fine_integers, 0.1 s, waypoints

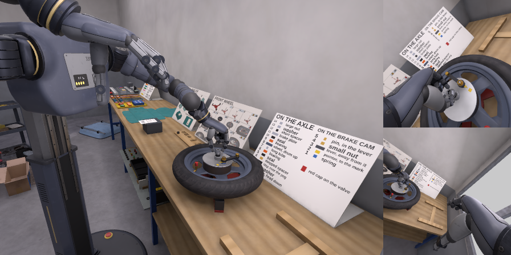R 469 -241 459, 21 14 -97, 79 55 26, 96, tips 15 -11 124, 21 103 125, 4 105 126, -13 105 122, -28 103 103. L 560 189 162, 4 0 -100, -93 -37 -4, 12, tips 15 -28 124, 16 -66 125, 6 -44 74, -10 -40 66, -21 -39 60. Base. Camera 694 -568 523, -29 89 -34, 95 32 2
46946,-24090,45914,13848,26606,3456,9600,1520,-1056,12355,2091,10303,12513,374,10480,12557,-1276,10502,12170,-2764,10315,10292,55957,18931,16194,-25782,17518,-520,1167,1517,-2808,12420,1560,-6584,12545,645,-4366,7436,-999,-3990,6579,-2145,-3872,5958,0,0,0

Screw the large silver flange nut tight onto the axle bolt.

46924,-24120,45968,13752,26610,3457,9600,1517,-1092,12318,2094,10455,12496,348,10556,12565,-1280,10577,12169,-2744,10278,10311,55955,18911,16128,-27617,14233,-339,474,1518,-3207,12420,1562,-5991,12551,640,-4381,7444,-1002,-3991,6547,-2087,-3873,5906,3,14,2
